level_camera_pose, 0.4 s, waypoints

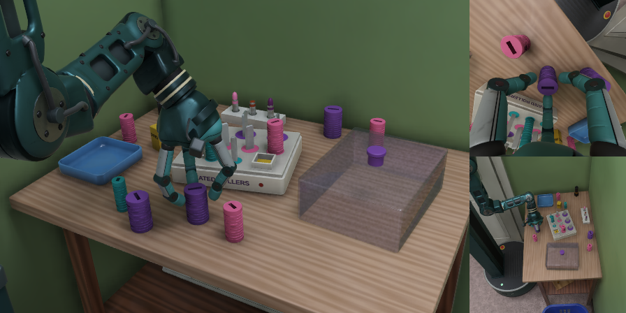R -87 451 711, -1 100 0, -95 -1 31, 43, tips 0 -30 152, 26 15 153, -26 15 152. Camera 1309, -3 49 87, 100 5 0
R478613428499600500405499531043t500500500i500500500m500500500

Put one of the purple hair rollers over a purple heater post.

R478613428499600500405499531037t500504500i496497500m503499500
